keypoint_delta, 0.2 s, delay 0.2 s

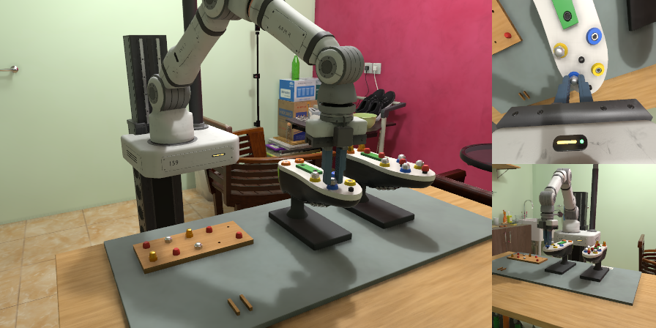R 175 260 729, 0 100 1, 98 0 19, 14. Base. Camera 445, -1 30 95, 100 2 0

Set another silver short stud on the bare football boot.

R501502500516500517481501479 B500500500
